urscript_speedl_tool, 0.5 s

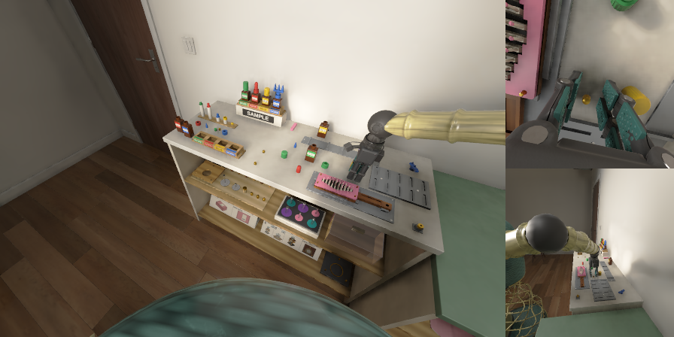R 418 569 535, 0 100 1, 49 -1 87, 34. Base. Head 10 45. Camera 592, 0 71 70, 100 0 0

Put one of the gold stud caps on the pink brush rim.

speedl(in_tool([-0.001, -0.001, 0.006, -0.01, -0.02, 0.00]), a=5)
rq_move(254)
set_base([0.000, 0.000, 0.000])
set_head([0.00, 0.00])
